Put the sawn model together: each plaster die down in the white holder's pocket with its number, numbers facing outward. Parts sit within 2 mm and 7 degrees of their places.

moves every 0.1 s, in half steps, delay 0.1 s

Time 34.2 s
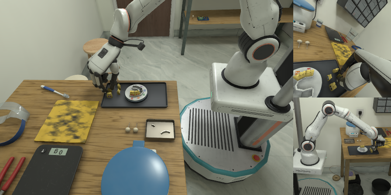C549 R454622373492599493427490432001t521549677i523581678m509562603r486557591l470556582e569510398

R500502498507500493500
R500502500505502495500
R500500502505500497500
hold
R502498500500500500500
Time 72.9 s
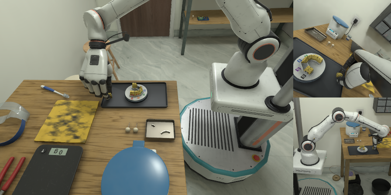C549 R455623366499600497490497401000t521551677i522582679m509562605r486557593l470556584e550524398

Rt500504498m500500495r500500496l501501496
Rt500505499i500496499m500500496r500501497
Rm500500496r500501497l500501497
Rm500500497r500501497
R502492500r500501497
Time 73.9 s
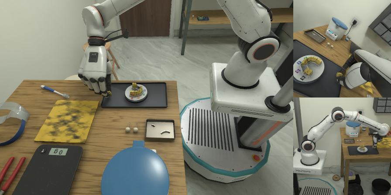C549 R455619365499600497490497401000t521551677i522583678m509563597r486558585l469557577e551523398

R506464501500508500500
R506466501500518500500
R510474502500528500500
R515484505500538500500
R519490505500548500500
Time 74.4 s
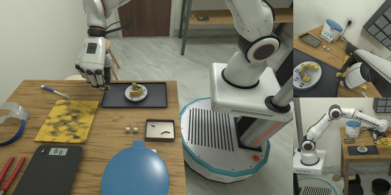C549 R456610366499600497478497402000t521551677i522583678m509563597r486558585l469557577e557517398

R519494505500554500500
R520496503500554502500
R520496503502552502500
R518496503502548502500
R516496503502544502500
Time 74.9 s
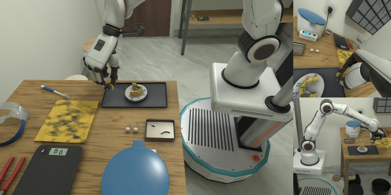C549 R460609367499600497436497424000t521551677i522583678m509563597r486558585l469557577e574507396

R516498503502538502500
R516498503502536502500
R512496502502532500500
R510496502502528500500
R510498502502526502500
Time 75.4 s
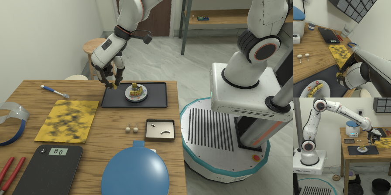C549 R463609367497600498411497454000t521551677i522583678m509563597r486558585l469557577e586502394

R512498502502524502500
R510498502500520500500
R508498501500520500500
R508498501502520500500
R508498501502518500500
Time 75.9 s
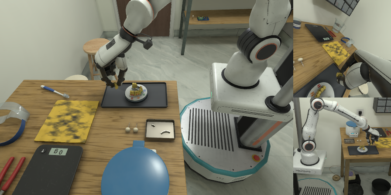C549 R465609368497600498404496473000t521551677i522583678m509563597r486558585l469557577e590501393

R508498501500518500500
R508498501500518500500
R508498501502518500500
R508498501502518500500
R508498501500518500500
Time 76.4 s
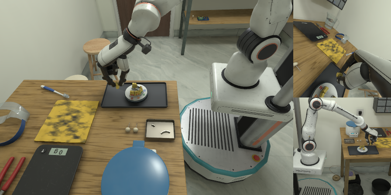C549 R467609368496600500401496490000t521551677i522583678m509563597r486558585l469557577e593500392

R508498501500520498500
R508498501500522498500
R510498502500524500500
R512498502500528500500
R512498502502530500500
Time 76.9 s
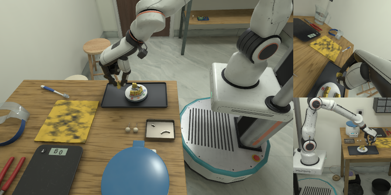C549 R469609369497600500401497510000t521551677i522583678m509563597r486558585l469557577e595500391

R512500502502534500500
R512500502502538500500
R514500502500542498500
R516500503500548498500
R518500503502552498500
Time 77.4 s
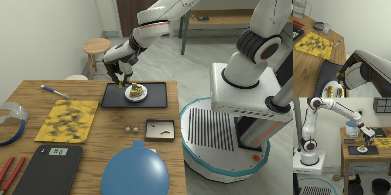C549 R472609369496600501412496547000t521551677i522583678m509563597r486558585l469557577e593500388

R520502503502556498500
R520502503500556498500
R520502503501556496500
R520502503501558496500
R520502503501558496500
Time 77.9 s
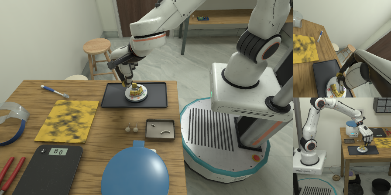C549 R477609370497600503447496585000t521551677i522583678m509563597r486558585l469557577e585503382

R520504503501558496500
R520504503501558496500
R520504503501558496500
R520502503500556498500
R520502503500556498500
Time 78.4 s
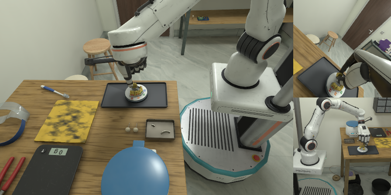C549 R481609371499600504499496600000t521551677i522583678m509563597r486558585l469557577e573509377

R520504503499558496500
R520504503499558496500
R520504503498556498500
R518504503498548498500
R516502503496540497500
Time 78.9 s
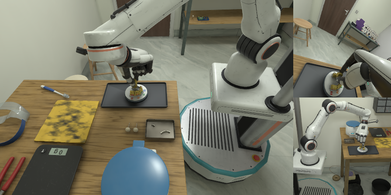C549 R485609372500600505546496589000t521551677i522583678m509563597r486558585l469557577e565514375

R512502502496528497500
R508500501498516498500
R506500501500508498500
hold
hold
